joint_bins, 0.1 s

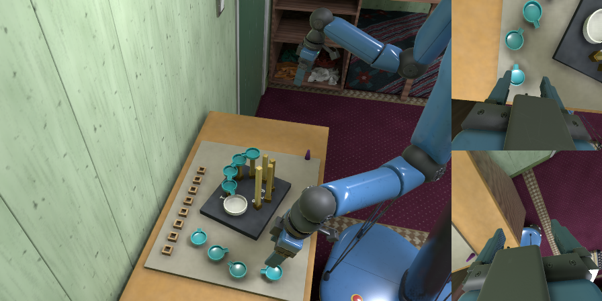R joints -2 10 103 0 -103 2, 523 -200 153, 17 0 -98, 0 -100 0, 94. L joints 56 -5 108 14 -88 -43, 338 497 93, 34 7 -94, 19 -98 0, 60. Torso joints 830. Camera 175 1003 935, 36 -63 -69, -88 -47 -3

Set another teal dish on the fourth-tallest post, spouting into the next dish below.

128 128 128 128 128 128 255 131 130 120 129 132 121 162 128
